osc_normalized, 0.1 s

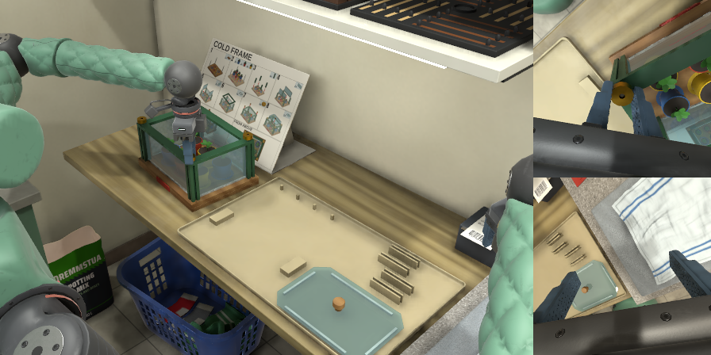R 679 -558 308, 31 14 -94, -27 -94 -23, 110. L 613 261 157, 0 0 -100, 71 71 0, 24. Base. Camera -43 -835 920, 53 64 -55, 77 -64 0

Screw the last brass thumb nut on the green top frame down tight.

[0.000, 0.000, 0.000, 0.000, 0.000, 0.000, -1.00, 0.000, 0.000, 0.000, 0.000, 0.000, 0.000, 0.36, 0.000, 0.000, 0.000]
